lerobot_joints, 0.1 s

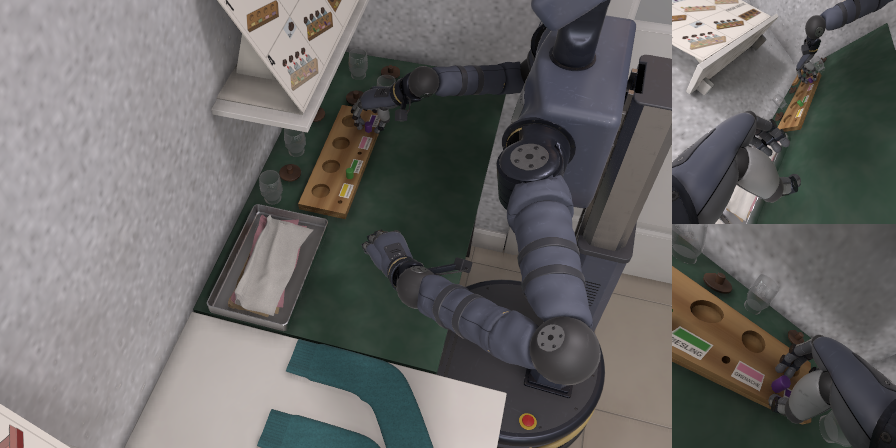R joints 6 30 -28 118 1 -70 40, 498 -196 44, 16 -2 -99, 99 -2 16, 30, tips 15 24 124, 24 69 125, 6 69 125, -10 41 64, -21 39 57. L joints 80 111 -116 138 128 -19 -74, 299 269 157, 21 -27 -94, -57 74 -35, 40, tips 15 -19 124, 21 -74 125, 4 -74 126, -13 -75 122, -28 -77 110. Torso joints 757. Base. Camera 67 1087 1372, 24 -57 -79, -94 -33 -5
{"right_j1.pos": 6.0, "right_j2.pos": 30.5, "right_j3.pos": -28.1, "right_j4.pos": 117.9, "right_j5.pos": 0.7, "right_j6.pos": -70.1, "right_j7.pos": 40.4, "right_grip.pos": 31, "right_thumb_x.pos": 14.7, "right_thumb_y.pos": 24.3, "right_thumb_z.pos": 124.5, "right_index_x.pos": 23.9, "right_index_y.pos": 68.7, "right_index_z.pos": 124.9, "right_middle_x.pos": 6.1, "right_middle_y.pos": 69.1, "right_middle_z.pos": 125.1, "right_ring_x.pos": -10.0, "right_ring_y.pos": 40.8, "right_ring_z.pos": 63.6, "right_little_x.pos": -21.4, "right_little_y.pos": 38.9, "right_little_z.pos": 56.7, "left_j1.pos": 80.0, "left_j2.pos": 111.4, "left_j3.pos": -116.1, "left_j4.pos": 138.0, "left_j5.pos": 128.4, "left_j6.pos": -19.4, "left_j7.pos": -74.2, "left_grip.pos": 42, "left_thumb_x.pos": 14.7, "left_thumb_y.pos": -19.2, "left_thumb_z.pos": 124.4, "left_index_x.pos": 21.0, "left_index_y.pos": -74.3, "left_index_z.pos": 125.1, "left_middle_x.pos": 3.6, "left_middle_y.pos": -74.4, "left_middle_z.pos": 125.5, "left_ring_x.pos": -12.6, "left_ring_y.pos": -75.1, "left_ring_z.pos": 121.7, "left_little_x.pos": -27.5, "left_little_y.pos": -76.7, "left_little_z.pos": 109.5, "t1.pos": 756.6, "forward.pos": 0.0, "left.pos": 0.0, "turn_left.pos": 0.0}

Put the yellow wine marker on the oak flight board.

{"right_j1.pos": 7.0, "right_j2.pos": 30.7, "right_j3.pos": -27.6, "right_j4.pos": 119.6, "right_j5.pos": 1.8, "right_j6.pos": -72.4, "right_j7.pos": 39.8, "right_grip.pos": 31, "right_thumb_x.pos": 14.9, "right_thumb_y.pos": 23.6, "right_thumb_z.pos": 124.5, "right_index_x.pos": 23.8, "right_index_y.pos": 68.8, "right_index_z.pos": 124.8, "right_middle_x.pos": 6.1, "right_middle_y.pos": 69.7, "right_middle_z.pos": 125.0, "right_ring_x.pos": -10.0, "right_ring_y.pos": 40.5, "right_ring_z.pos": 64.8, "right_little_x.pos": -20.9, "right_little_y.pos": 38.8, "right_little_z.pos": 58.5, "left_j1.pos": 80.0, "left_j2.pos": 111.4, "left_j3.pos": -116.2, "left_j4.pos": 138.0, "left_j5.pos": 128.4, "left_j6.pos": -19.3, "left_j7.pos": -74.2, "left_grip.pos": 42, "left_thumb_x.pos": 14.8, "left_thumb_y.pos": -19.8, "left_thumb_z.pos": 124.4, "left_index_x.pos": 21.0, "left_index_y.pos": -74.3, "left_index_z.pos": 125.0, "left_middle_x.pos": 3.6, "left_middle_y.pos": -74.5, "left_middle_z.pos": 125.5, "left_ring_x.pos": -12.6, "left_ring_y.pos": -75.1, "left_ring_z.pos": 121.7, "left_little_x.pos": -27.4, "left_little_y.pos": -76.4, "left_little_z.pos": 109.5, "t1.pos": 756.7, "forward.pos": 0.0, "left.pos": 0.0, "turn_left.pos": 0.0}
